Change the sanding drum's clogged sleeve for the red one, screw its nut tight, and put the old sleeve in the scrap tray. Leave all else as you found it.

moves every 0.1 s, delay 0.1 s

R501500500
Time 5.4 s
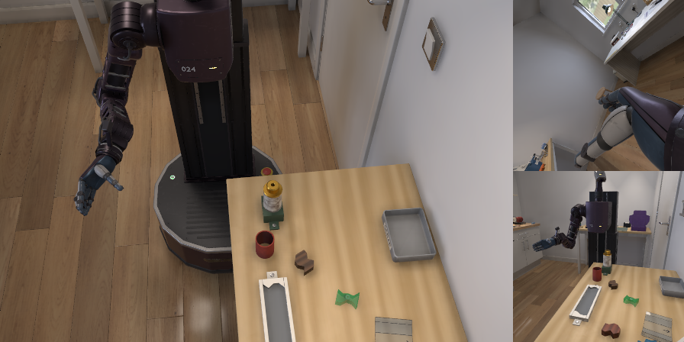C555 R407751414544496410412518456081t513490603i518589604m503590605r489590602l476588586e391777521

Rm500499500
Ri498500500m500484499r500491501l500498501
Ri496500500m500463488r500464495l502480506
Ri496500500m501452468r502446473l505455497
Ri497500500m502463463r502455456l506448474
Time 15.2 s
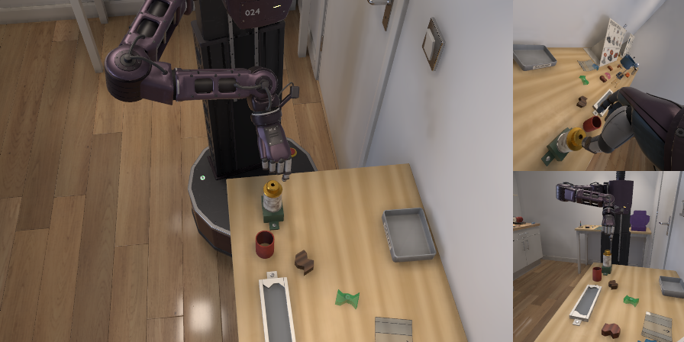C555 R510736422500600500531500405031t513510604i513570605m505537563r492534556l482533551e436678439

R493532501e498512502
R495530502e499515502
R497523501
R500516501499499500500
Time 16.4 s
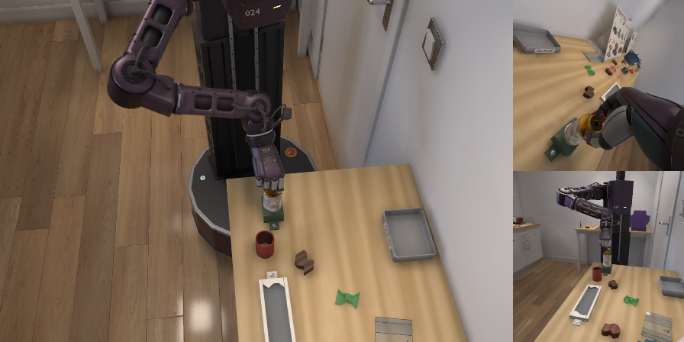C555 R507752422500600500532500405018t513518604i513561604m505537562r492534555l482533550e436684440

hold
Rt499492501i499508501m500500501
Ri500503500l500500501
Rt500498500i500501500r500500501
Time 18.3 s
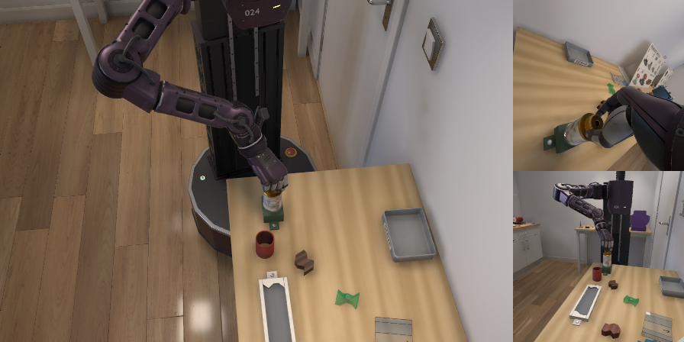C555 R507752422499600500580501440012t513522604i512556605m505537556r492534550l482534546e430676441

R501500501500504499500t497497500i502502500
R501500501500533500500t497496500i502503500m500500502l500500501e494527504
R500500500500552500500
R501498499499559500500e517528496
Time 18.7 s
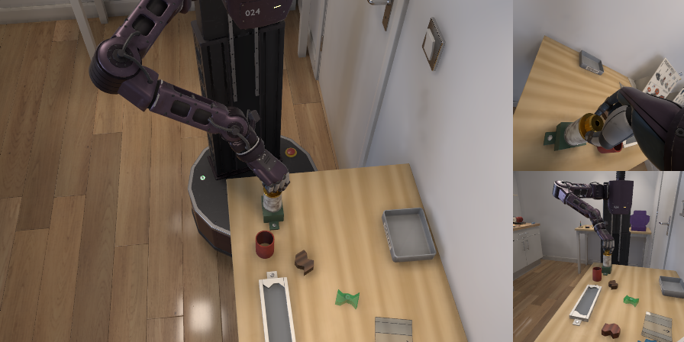C555 R507752422499600501575501434017t511518604i515559605m505537557r492534551l482533546e430680442

R501499500499556500500e528520492
R502499502499551500500e540502487
R503501503500549500500i499500500m500500502r500500502l500500501e559467481
R501500501500552501500t501499500m500500503
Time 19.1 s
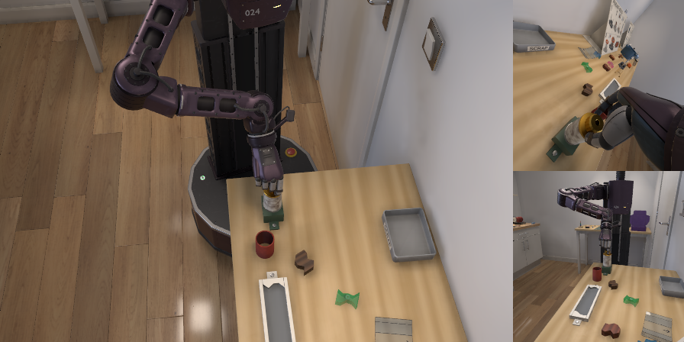C555 R507752422501600501517501401019t511517605i515560605m505537558r492534551l482533546e439685439

R499498498499556502500t502506500i498502500m500500504r500500504l500499504e581444494
R498497499499558502500t502509499i499495500r500500502l500499502e572460503
R499496500499556502500t502518496i501485497m500500499r500501499l501500500e556476507
R500498501500537501500t503525491i503476492m500500497r500500497l501500498e530492505
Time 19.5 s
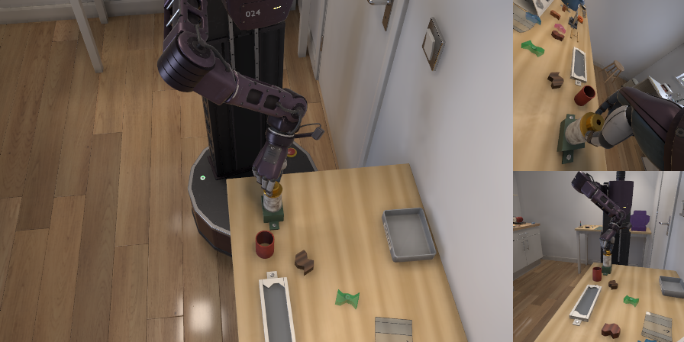C555 R507752422501600500437501422014t512521604i513560605m505537562r492533555l482533549e473664436

R500499501500512501500t503526490i503475491
R499498501500480500500t504527490i503474490m500500497r500500498l500500498
R499498501500456500500m500500497r500500498l500500498e486484500
R500499500500444500500r500500498
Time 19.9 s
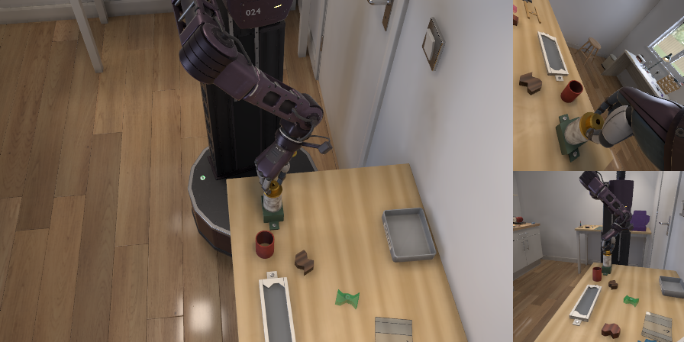C555 R507752422500600500429500430011t513523604i517557605m505537558r492534552l483533547e475663437

R501499500500442500500t506528489m500500497r500500498l501501498e459498497
R501499500500441500500t510528488r500500498e436513496
R500499500500442499500t513527488i491481490m500500498l500501498e427523501
R500498499500441499500e427524508
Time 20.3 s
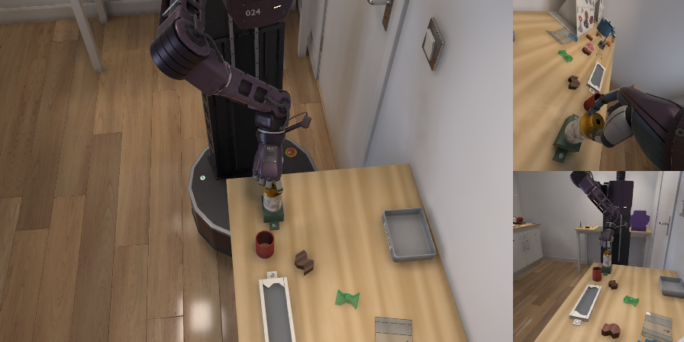C555 R507752423499600501510501401006t507525603i526551604m505537555r492534549l483534545e452664436

R500498499499441500500t515527488i493478489m500501498r499501499e439518512
R499499498499442500500t511526488i498477490l500501499e456510512
R499499499500445499500t503518493i500482494m500501499e479494507
R499498499499464498500t494504499i502494498m500499501r501500500l501500500
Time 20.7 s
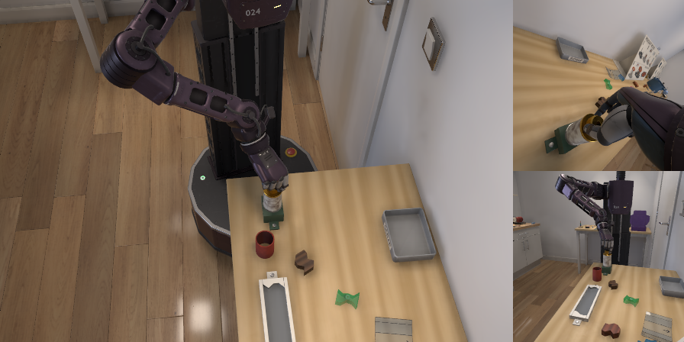C555 R508752422498600501573502432007t522527603i513555604m505538553r492534548l482534544e436669439

R500498500499489498500t493495502i504501500r501499501l500499501e495501502
R501499501500520500500t492493501i503503500
R499500500500543501500t492494500i502504500
R499499498499556500500i502503501
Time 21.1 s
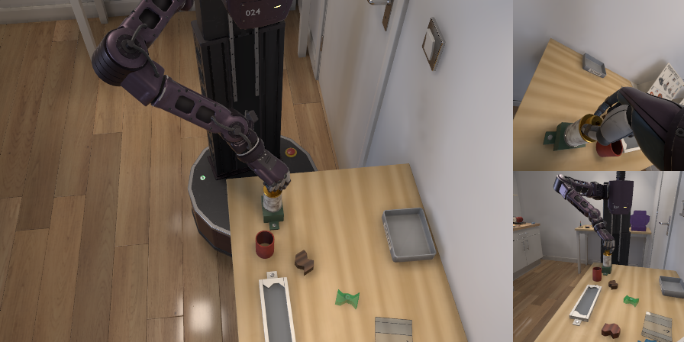C555 R508752423499600501581501441012t519522604i516558605m506537554r492533549l482534544e431675441

R501499499499559500500e522524493
R502499501500559500500e538509488
R503500502500558500500i500497499e561483484
R502501502500558501500i500496499
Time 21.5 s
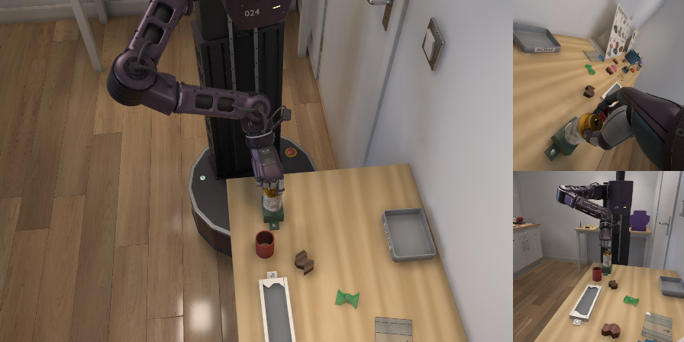C555 R507752422501600501512501401017t515519604i517560605m506537554r492533549l482534544e446679437

R500499499499558502500t497503501i495498500m500500509r499500506l500499506
R498498499499559502500i495504501e573461503
R498498500499555502500i496504500e555476507
R500498501499536501500t500504499i500496499e533490506
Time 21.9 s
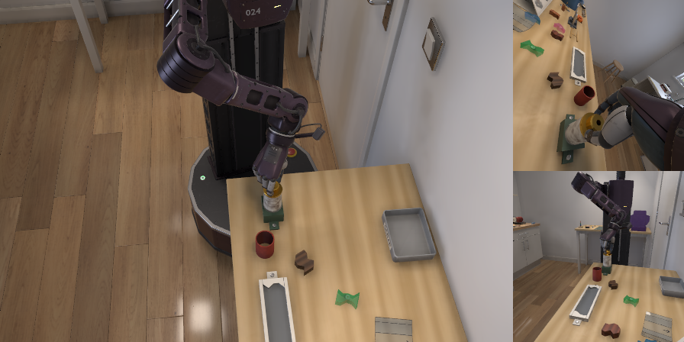C555 R507752422500600500436500423016t512520605i513561606m506536561r492533554l482533549e474664436

R500499501500511500500t502515496i502484496m500500498r500501499l501501499
R500499500500480500500t503524492i503474492r500500497l501500498
R500499500500456500500t503525490i504473490m500500497e487484500
R500499501500445500500t501524491i503477492m500500497r500500498l501500498
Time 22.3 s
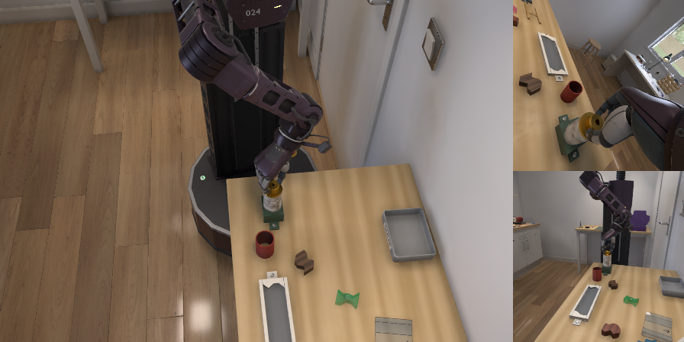C555 R507752422500600500429500430013t513522604i513558605m506536561r492534554l482533549e475663437

R500499502501442500500t501527490i501478492r500500498l501500498e456498496
R500499501501441500500t504527489i495479491m500500497r500500498e435516496
R498499501500442500500t505527489r500500498l500500498e426524501
R497499501499441500500t504525490i503478491m500500497r500500498l500500498e426525508
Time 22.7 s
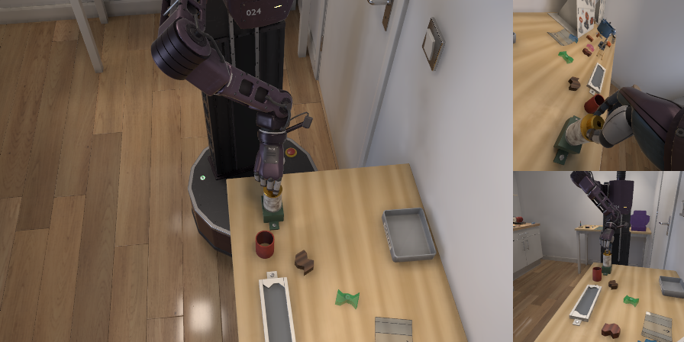C555 R508752422500600501510501400011t514523604i512556605m506536557r492533551l483533546e453664436

R497499501499441500500t500522492i503481493r500500498e438519512
R498500500500440500500t497519493i503483494m500500498r500501498l500500498e455508512
R499500500500445499500t497514496i501487496e480496507
R500499498499464498500t499505499i502495499m500500501r500500501l500500501e493493503
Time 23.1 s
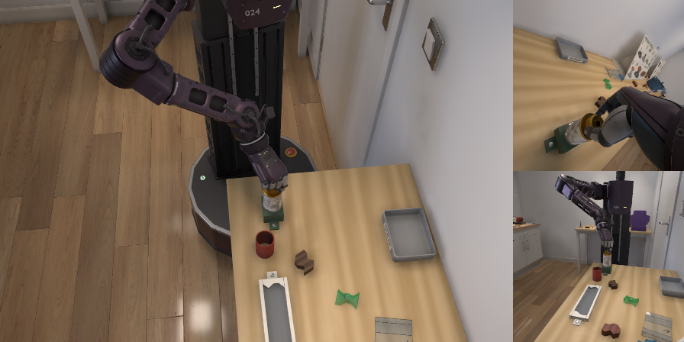C555 R507752423498600501580502439011t517523604i513557605m506536555r492534549l482533544e435668439

R500499498499488499500t500499500i501500500l500500501
R501500499500519500500t500497500i501503500
R501500500500543500500i500503500
R499499499500556500500i500503500
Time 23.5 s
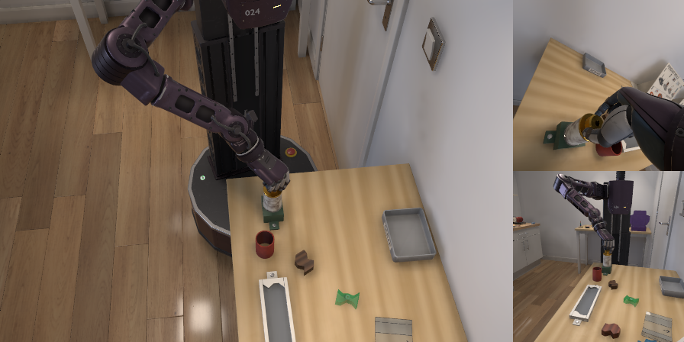C555 R507752422499600501581501441015t517520604i514558605m506536556r492534550l482533545e432675440

R500498499499558500500t500499500e522525494
R502499501499558500500t500498500e540510488
R503501503500558500500t499498500i500499500m500500502r500500502l500500501e560484484
R502501502500558501500
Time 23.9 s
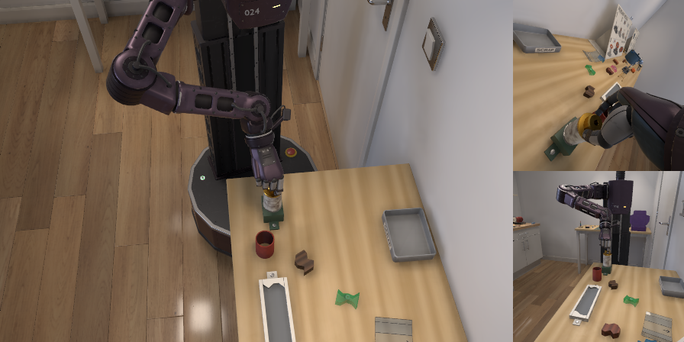C555 R507752422501600501513501401017t517519604i514561605m506536556r492534550l482533545e446679437

R500499499499559502500t496504500i499502500m500500506r500500505l500500505
R499498499499559502500e574460503
R499497500499555501500e555476507
R500497501500536501500i500497500e531488506
